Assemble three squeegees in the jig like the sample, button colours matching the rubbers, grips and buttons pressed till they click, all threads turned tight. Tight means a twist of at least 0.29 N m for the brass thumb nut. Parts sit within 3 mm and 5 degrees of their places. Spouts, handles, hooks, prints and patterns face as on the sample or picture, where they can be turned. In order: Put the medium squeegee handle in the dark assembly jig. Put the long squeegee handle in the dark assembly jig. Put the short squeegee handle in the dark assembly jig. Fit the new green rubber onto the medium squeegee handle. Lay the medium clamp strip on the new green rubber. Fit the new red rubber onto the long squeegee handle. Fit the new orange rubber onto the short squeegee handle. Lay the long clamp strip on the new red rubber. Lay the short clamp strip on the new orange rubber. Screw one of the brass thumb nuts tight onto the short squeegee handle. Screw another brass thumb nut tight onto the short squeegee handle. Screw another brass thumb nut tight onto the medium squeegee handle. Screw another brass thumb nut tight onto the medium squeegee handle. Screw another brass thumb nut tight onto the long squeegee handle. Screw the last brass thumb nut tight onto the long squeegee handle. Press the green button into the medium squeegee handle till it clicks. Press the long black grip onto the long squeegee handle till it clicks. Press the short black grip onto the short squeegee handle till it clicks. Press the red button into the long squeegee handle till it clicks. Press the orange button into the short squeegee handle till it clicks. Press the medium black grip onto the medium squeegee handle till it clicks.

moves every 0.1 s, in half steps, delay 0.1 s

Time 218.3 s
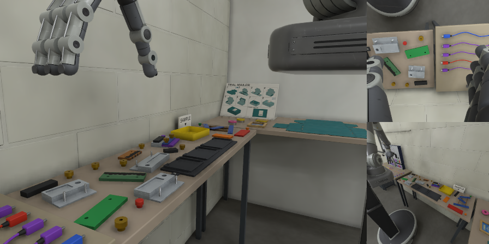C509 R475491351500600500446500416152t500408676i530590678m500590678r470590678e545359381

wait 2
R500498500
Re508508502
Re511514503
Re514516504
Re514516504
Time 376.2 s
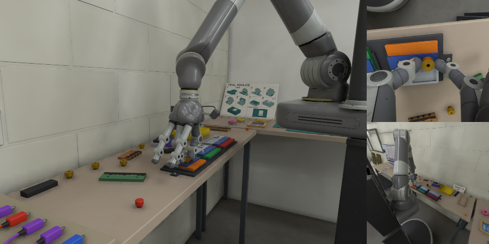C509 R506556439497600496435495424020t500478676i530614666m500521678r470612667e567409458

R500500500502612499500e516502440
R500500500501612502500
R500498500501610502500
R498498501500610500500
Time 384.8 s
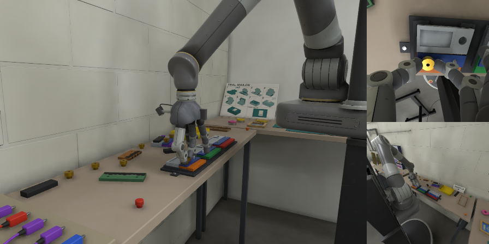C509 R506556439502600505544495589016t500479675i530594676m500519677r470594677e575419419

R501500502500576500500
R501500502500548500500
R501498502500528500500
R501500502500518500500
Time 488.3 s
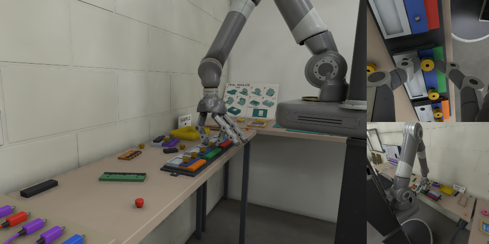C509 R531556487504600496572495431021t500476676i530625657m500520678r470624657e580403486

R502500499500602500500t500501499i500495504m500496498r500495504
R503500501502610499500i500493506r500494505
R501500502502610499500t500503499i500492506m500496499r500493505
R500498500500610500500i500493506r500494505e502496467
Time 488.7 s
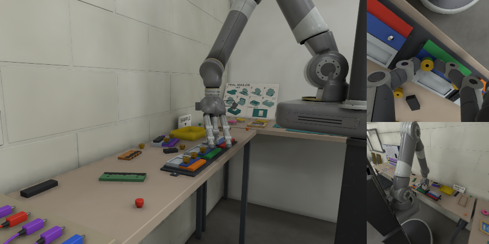C509 R531556487501600495503495400020t500476675i530620661m500519678r470620661e580402482

R502498499500612500500i500493505r500495504
R502500499501612502500r500496503
R502500499501612502500r500495504
R502498499500608500500
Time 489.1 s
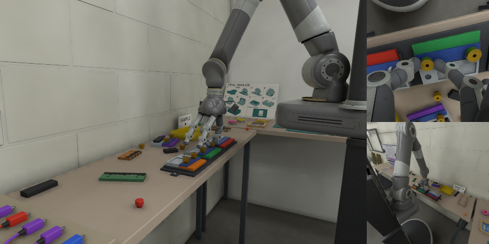C509 R531556487496600497426495433020t500476675i530612667m500519678r470614665e580401475

R502500499500606500500
R500500500502606499500
R500498500502606499500e492504449
R502500499500606500500i500499501r500499500
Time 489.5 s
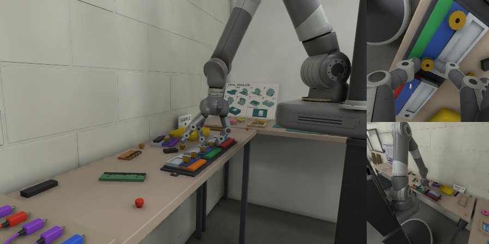C509 R531556487495600500400495500020t500476675i530611667m500520678r470611668e579401467

R502500499500610500500
R500500500500612500500
R499500498502610499500e486518436
R499498498502610499500
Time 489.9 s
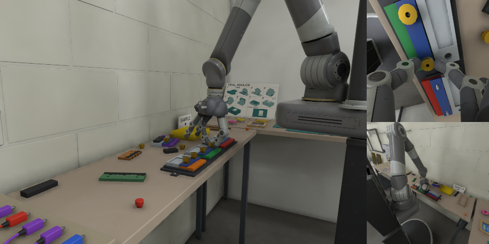C509 R531556487498600504442496581020t500476675i530611668m500520678r470610668e577403456

R500500500503610501500
R503500501501612502500
R500498500500612500500e481532435
R500500500500612500500
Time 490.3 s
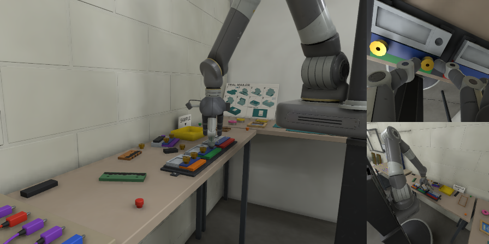C509 R531556487501600505524495597020t500476675i530610668m500520678r470610668e574408442

R500500500502610499500
R501500502502610499500
R500500500500612500500
R499500503501612502500
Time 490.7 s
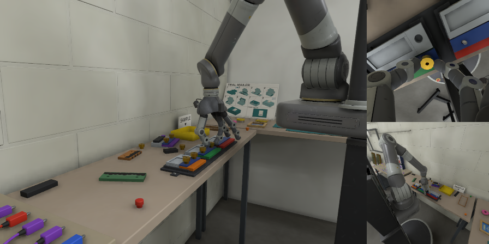C509 R531556487505600503584494555020t500476676i530610668m500519678r470610668e569417428

R501500502500610500500
R501500502500610500500
R501500502502610499500
R501500502502592499500
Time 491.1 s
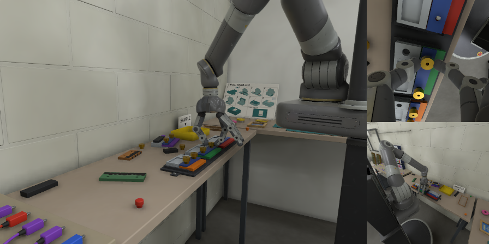C509 R531556487505600498592495462021t500476676i530610668m500520678r470610668e565428418

R500502500500566500500
R501502502500536500500
R501500502500512500500
hold
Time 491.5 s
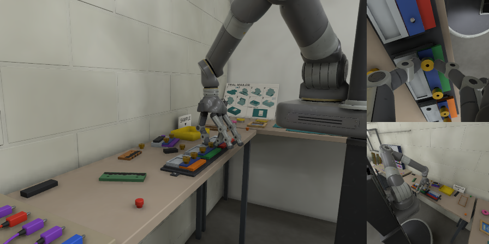C509 R531556487504600497568495427021t500476676i530610668m500520678r470610668e562436412

hold
R500500500500496500500t500502499m500497499
R500500500500490500500t500501500m500499500
R500500500500472500500t500499500m500501500
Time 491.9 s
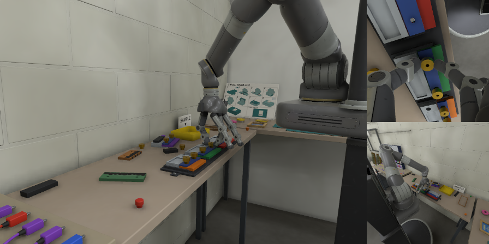C509 R531556487504600497569495428021t500476676i530610668m500520678r470610668e562435412

R500500500500452500500t500497500m500503500
R502500499500428500500t500496500m500504500
R500500500500412500500t500496500m500504500
R500500500499406498500t500498500i500507495m500504500r500507495
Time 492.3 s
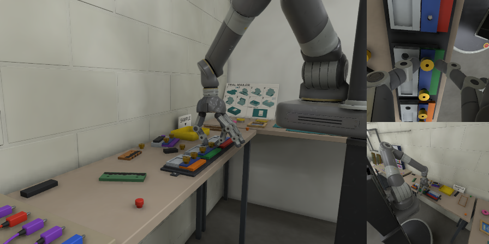C509 R531556487505600499594495465027t500473676i530610668m500523678r470610668e564430416

R500500500499406498500i500510492r500510493
R501500502500406500500i500511492r500510493
R503498501500404500500i500508494r500508494
R502498499500406500500i500505496r500505496
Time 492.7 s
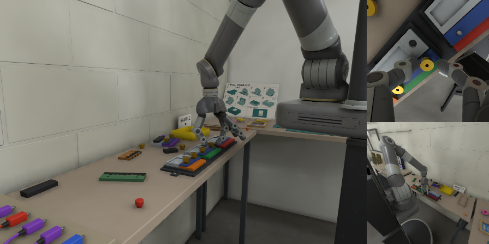C509 R531556487506600502593494537031t500472676i530621660m500526678r470620661e567421425

R499500498498408501500r500503497
R500500500500424500500i500501499
R501500502500442500500r500501499
R502500499500462500500
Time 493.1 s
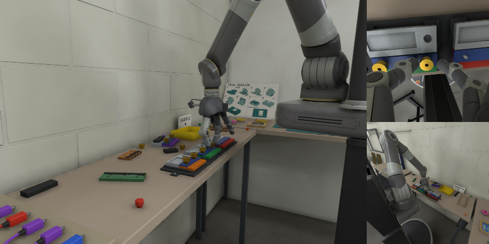C509 R531556487503600505556494582031t500472676i530623658m500526678r470624658e571412434

R500500500500478500500i500502498
R500498500500490500500
hold
R500500500
